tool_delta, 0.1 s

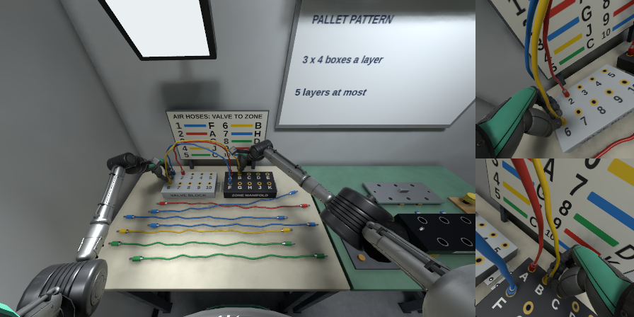R 13 534 552, -19 98 -4, -22 -1 98, 0, tips 16 37 124, 24 55 126, 6 49 124, -10 41 59, -22 41 53. L -320 533 489, 18 98 0, -8 2 -100, 2, tips 15 -39 124, 24 -55 126, 6 -57 127, -9 -41 57, -21 -40 52. Base. Head 0 40. Camera 617, 0 65 76, 100 0 0

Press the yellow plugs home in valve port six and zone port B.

R497499515501500500499t501514495i498491497m499496498r500500499l500501498 L497502515498500500498t502483493i498509497m500511495r499499499l500500500 B500500500
